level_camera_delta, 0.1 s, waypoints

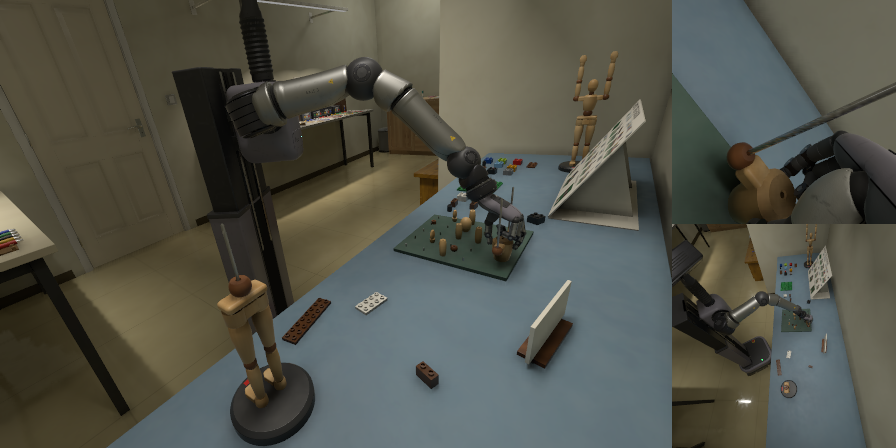R 334 369 630, -5 100 -5, 76 1 -65, 24, tips 13 14 105, 13 64 105, 5 36 63, -9 34 55. Base. Camera 1143, -5 40 91, 99 12 0

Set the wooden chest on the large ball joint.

R500498500501499499484t501514498i501486498m500500496r500500497 B500500500
